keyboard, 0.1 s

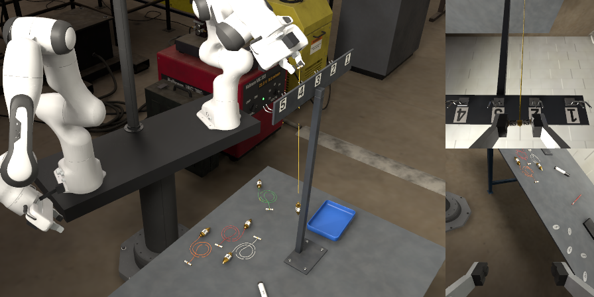R -511 1095 1156, 71 70 -2, 32 -35 -88, 80. L 211 618 1297, 61 62 -50, 63 0 78, 29. Camera 1259, 0 57 82, 100 -1 0

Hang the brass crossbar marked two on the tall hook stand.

L> d8 f1 w7 x29
